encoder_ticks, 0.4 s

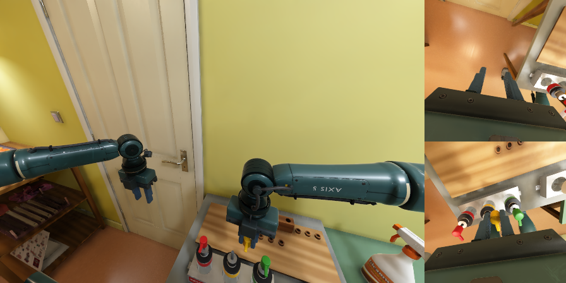R joints 100 14 -100 106 -83 80 -84, 367 11 192, 0 0 -100, -8 -100 0, 20. L joints 110 76 -114 110 93 -84 33, 402 380 191, 1 0 -100, 1 -100 0, 40. Torso joints 330. Base. Camera 117 28 589, 86 28 -42, 31 -95 0
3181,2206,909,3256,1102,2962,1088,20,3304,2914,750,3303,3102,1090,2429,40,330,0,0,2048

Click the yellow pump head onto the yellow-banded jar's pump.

3177,2155,914,3241,1102,2959,1079,9,3304,2914,750,3304,3102,1089,2429,40,330,0,0,2048
